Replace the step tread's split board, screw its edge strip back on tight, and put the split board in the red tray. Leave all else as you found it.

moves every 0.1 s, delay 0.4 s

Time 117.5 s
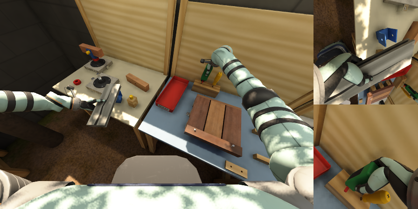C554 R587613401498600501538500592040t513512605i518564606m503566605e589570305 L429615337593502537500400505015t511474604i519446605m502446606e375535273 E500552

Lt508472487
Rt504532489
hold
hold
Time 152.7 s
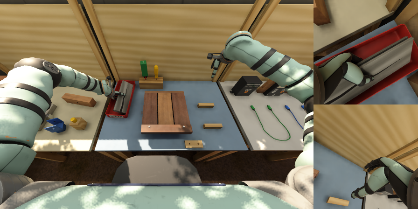C554 R577588371499600499531501595071t512497605i518581606m503581606e615553289 L438647375572557539562422498015t514475604i519447605m504447606e416547310 E500552

L497500498500500509500t500501500i500499500m500499500
L497499498500500512500t500502500i501499500m500498500
L497498499500500514500t499502499i500499499m500498499
L497498499500500514500t499502500i500499500m500497500
L498499499501500514500t499506500i499493500m500492500e507502502
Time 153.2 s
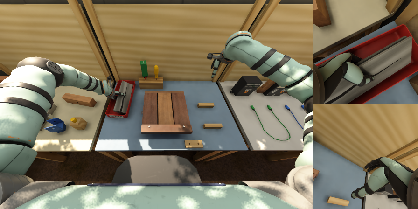C554 R577588371499600499531501595071t512497605i518581606m503581606e615553290 L438648375570560539566424498016t514475604i519446606m504447606e419546311 E500552

L498500499501500515500t499512500i499486499m500487500
L498500499501499515500t499517499i499481498m500485499
L500499499501500514500i498483498
L501498499501500512500t499505500
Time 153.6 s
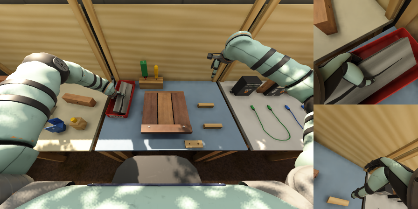C554 R577588371499600499531501595071t512497605i518581606m503581606e615553290 L436649375558572539579438498024t514480604i519443605m504444606e424544312 E500552

L500496498501500510500t500499501i499500501
L499493498500500508500i501506501
L499490498500500505500i501507501m500501500e499498500
L496487498500500503500t500499500e492495499
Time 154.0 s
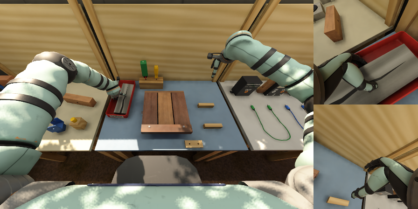C554 R577588371499600499531501595071t512497605i518581606m503581606e615553290 L435649375541582540590456497057t513495604i518423604m504428605e429544313 E500552

L493483499e488491498
L493474499e481485496
L493465499e476480494
L494461499e476478492
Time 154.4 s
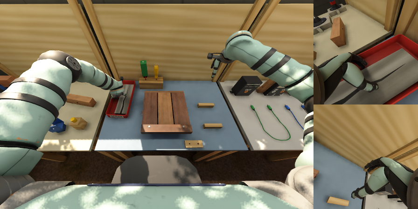C554 R577588371499600499531501595071t512497605i518581606m503581606e615553290 L434647375531586540594467497056t513495605i518425605m504427605e431543314 E500552

L494461499e477481491
L494461499e476482488
L494461499e479484489
L494462499e480486488
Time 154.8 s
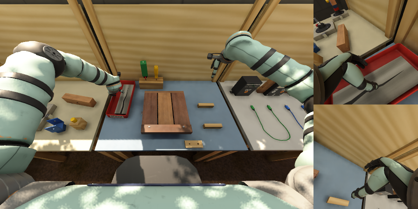C554 R577588371499600499531501595071t512497605i518581606m503581606e615553290 L432637375530586540595468497055t513494605i518427605m504427605e423536311 E500552

L494461500e481488488
L494462499
L494461499
L494461499
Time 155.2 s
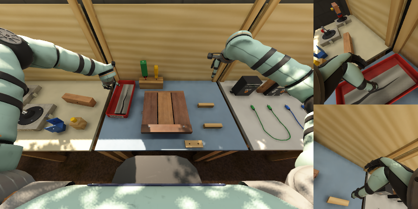C554 R577588371499600499531501595071t512497605i518581606m503581606e615553290 L429620375530587540595468497055t513494605i518427605m504427605e413527307 E500552

L495464499
L497477499
hold
hold
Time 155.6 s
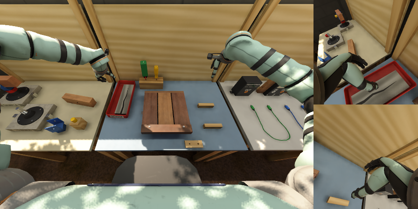C554 R577588371499600499531501595071t512497605i518581606m503581606e615553290 L427604376530586540595468497055t513494605i518427605m504427605e407519301 E500552

hold
hold
hold
hold
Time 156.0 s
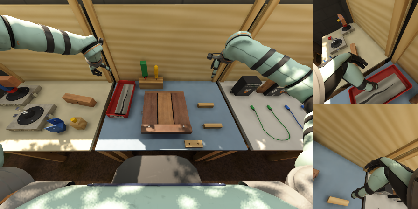C554 R577588371499600499531501595071t512497605i518581606m503581606e615553290 L425594376530586540595468497055t513494605i518427605m504427605e405514298 E500552

hold
hold
hold
hold
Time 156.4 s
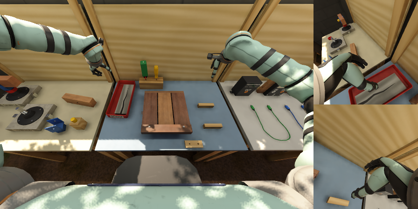C554 R577588371499600499531501595071t512497605i518581606m503581606e615553290 L425594376530587540595468497055t513494605i518427605m504427605e405514298 E500552

hold
hold
hold
hold
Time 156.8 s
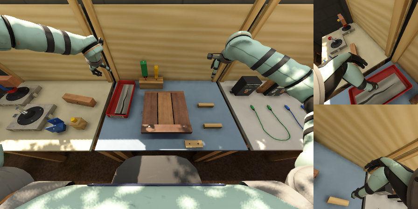C554 R577588371499600499531501595071t512497605i518581606m503581606e615553290 L425594376530587540595468497055t513494605i518427605m504427605e405514298 E500552

L499498499
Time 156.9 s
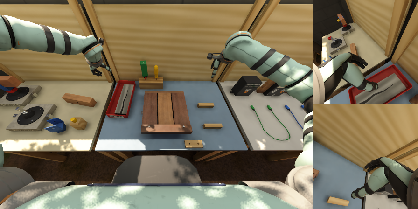C554 R577589371499600499531501595071t512497605i518581606m503581606e615553290 L425594376530587540595468497055t513494605i518427605m504427605e405514298 E500552

done
